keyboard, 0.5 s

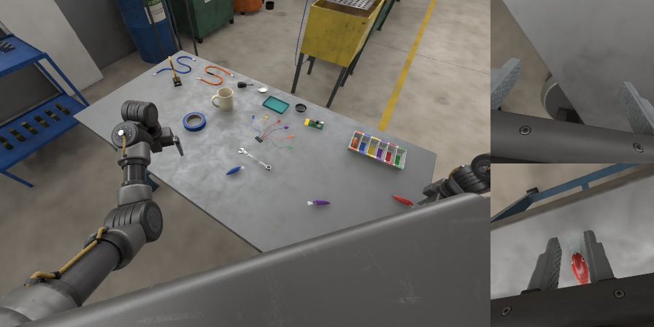R 645 694 263, 0 100 0, -64 0 -77, 27. L -303 606 430, 0 100 0, 97 0 26, 110. Base. Camera 722, 0 84 55, 100 0 0

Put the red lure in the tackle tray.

R> f13
